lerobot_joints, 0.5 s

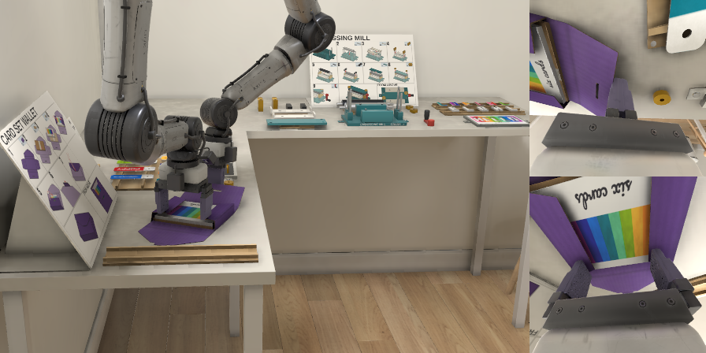R joints -3 10 -102 90 -5 -81 7, -56 37 837, 0 0 -100, 100 9 0, 94. L joints 6 47 -121 104 -27 -52 -49, -88 240 832, 2 -17 -99, -9 98 -17, 0. Torso joints 687. Base. Camera 707 -1215 1384, -39 87 -31, 91 42 1
{"right_j1.pos": -2.9, "right_j2.pos": 10.3, "right_j3.pos": -101.7, "right_j4.pos": 90.3, "right_j5.pos": -4.8, "right_j6.pos": -80.9, "right_j7.pos": 7.5, "right_grip.pos": 100, "left_j1.pos": 6.3, "left_j2.pos": 47.4, "left_j3.pos": -120.8, "left_j4.pos": 103.9, "left_j5.pos": -26.6, "left_j6.pos": -52.4, "left_j7.pos": -49.4, "left_grip.pos": 0, "t1.pos": 687.1, "forward.pos": 0.0, "left.pos": 0.0, "turn_left.pos": 0.0}

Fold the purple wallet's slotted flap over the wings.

{"right_j1.pos": -2.9, "right_j2.pos": 10.2, "right_j3.pos": -101.7, "right_j4.pos": 90.2, "right_j5.pos": -4.9, "right_j6.pos": -80.8, "right_j7.pos": 7.5, "right_grip.pos": 100, "left_j1.pos": 7.4, "left_j2.pos": 46.5, "left_j3.pos": -121.8, "left_j4.pos": 114.9, "left_j5.pos": -25.8, "left_j6.pos": -59.0, "left_j7.pos": -53.1, "left_grip.pos": 15, "t1.pos": 687.2, "forward.pos": 0.0, "left.pos": 0.0, "turn_left.pos": 0.0}
